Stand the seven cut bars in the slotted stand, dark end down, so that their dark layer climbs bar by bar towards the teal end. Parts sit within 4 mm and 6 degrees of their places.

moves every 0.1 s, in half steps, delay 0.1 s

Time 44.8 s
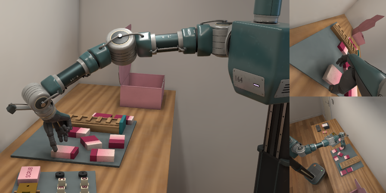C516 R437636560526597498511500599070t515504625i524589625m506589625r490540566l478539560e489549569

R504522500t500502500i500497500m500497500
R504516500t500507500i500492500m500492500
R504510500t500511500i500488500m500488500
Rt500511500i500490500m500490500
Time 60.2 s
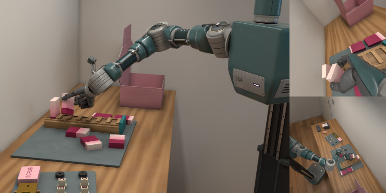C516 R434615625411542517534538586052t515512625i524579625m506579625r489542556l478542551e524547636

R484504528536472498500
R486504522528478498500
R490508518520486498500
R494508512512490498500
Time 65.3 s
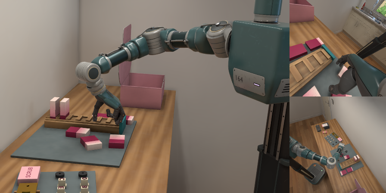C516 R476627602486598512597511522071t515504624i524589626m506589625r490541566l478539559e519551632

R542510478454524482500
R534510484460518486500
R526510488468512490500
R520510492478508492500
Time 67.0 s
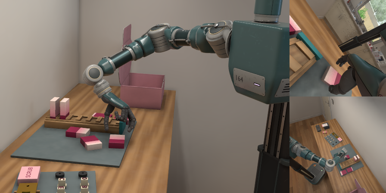C516 R486632594502597474600499502071t515504624i524589626m506589625r490541566l478539559e524548636

R502532494500498500500
R504528496
R504522498t500503500i500499500m500497500
R504516498t500509500i500493500m500492500
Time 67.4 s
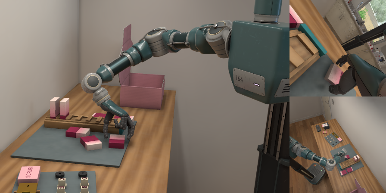C516 R486639593502597474600498503071t515504624i524589626m506589625r490541566l478539559e522552634

R502510500t500513500i500490500m500488500
R502504500i500490500m500490500
Rt500499500i500496500m500495500
Rt500503500m500498499
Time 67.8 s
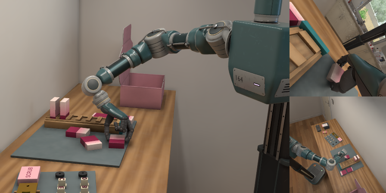C516 R486641593502597474600499503054t515511624i524581626m506580626r490541566l478539559e522554633

R502500498t501513499i499495499m500494498r500500498l501500498
Rt501523497i499491499m500491498r500500497
Rt502524496i499490498m500489497l501501497
Rt502525495i499488498m500487497r500500497
R502496500t502524496r500500497l501500498
R498484502502498504500l500500498
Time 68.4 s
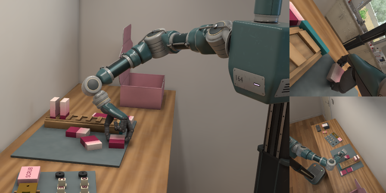C516 R486641593502597474600499503052t515513624i524580625m506580625r490541563l479540557e522554633

R494470506504494510500r500500497l500500498
R488462510510486518500
R484460516516480526500r500501497l500501498
R476458524522474532500
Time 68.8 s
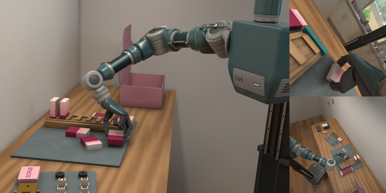C516 R484637595496597478599506508052t515513624i524580625m506580625r490540560l479540554e523550635

R466456532528470538500
R458454538532470542500r500501498l500501498
R452452544534470544500
R446454550536470542500
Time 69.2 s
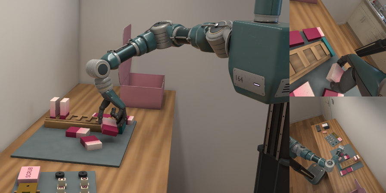C516 R475628602473596493591528532052t515513624i524580625m507580625r490541558l478541552e527545638

R442456552538470540500r500501499
R442460554540470540500
R444466552542468538500
R446474552542468536500
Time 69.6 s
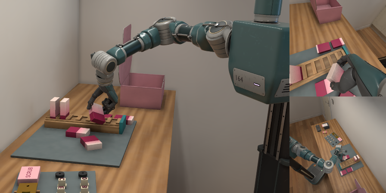C516 R462618614445583508569540560052t515513624i524580625m507580625r490542556l478542551e530542640

R448480550544468534500
R450486546544468534500
R456494542544466530500
R464502536540468526500
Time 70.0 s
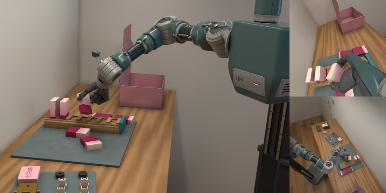C516 R448613624423562515542532585052t515513624i524580625m507580625r490543556l478542551e531541641

R472508528536472522500
R478514520530476516500
R484516514524480512500
R490518510516488508500
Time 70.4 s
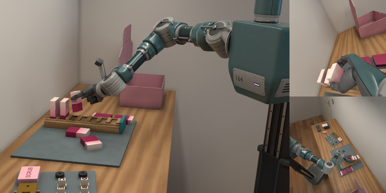C516 R440614630411545510518513598052t515513624i524580625m506579625r490543556l478542551e530544641

R496518504508494504500
R500512500
R502502500502500500500
hold
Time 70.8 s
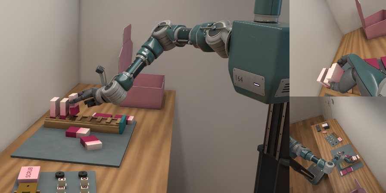C516 R438617631409541508511506599052t515513624i524580625m506579625r490543556l478542551e529546640

R504498500500500500500
R502500498
R500506500500498498500
R500512500500498496500
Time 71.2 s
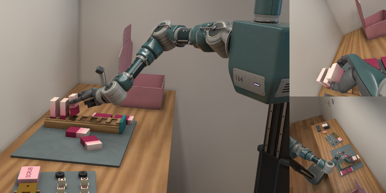C516 R438618631409541508511506599052t515513624i524580625m506579625r490543556l478542551e529547640

R498510500
R498506500
R500506498500500504500
R504508498500500508500
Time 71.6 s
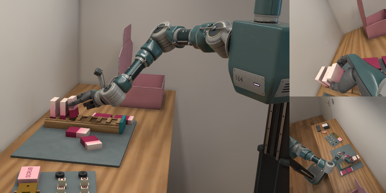C516 R437620632410542507510506599052t515513624i524580625m506579625r490543556l478542551e528548639

R508508500500500510500
R512506502502500512500
R512506502504500512500
R510508498506500512500e490512492
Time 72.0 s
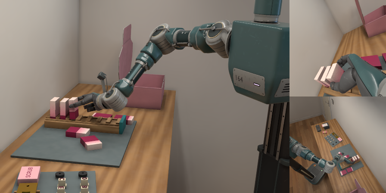C516 R439622632407535507510506599052t515513624i524580625m506579625r490543556l478542551e528550638

R510508494508500510500
R508506490510500508500
R506504494508500506500
hold
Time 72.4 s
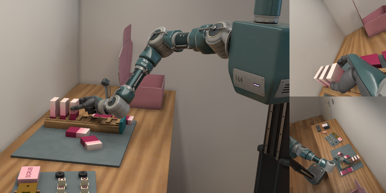C516 R440623631404528509509500600052t515513624i524580625m507579625r490543556l478542551e526553637

hold
hold
Rt500512499i500494500m499494499
Rt499500500i500500501m500499500
Rt500499500i500501500m500501500
